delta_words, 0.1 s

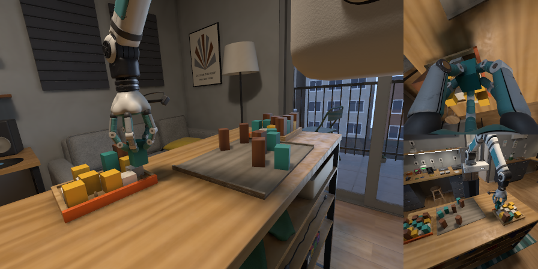R -197 131 525, 0 100 1, -48 1 -88, 38, tips 0 -26 146, 26 -8 146, 16 22 146, -16 22 146, -27 -9 147. Base. Camera 257, -2 22 98, 100 8 0

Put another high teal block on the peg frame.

R right 1 down 5 ccw 1 tipleft 1 close 15t500511495i486497494m490496496r508488494l517505492 B500500500
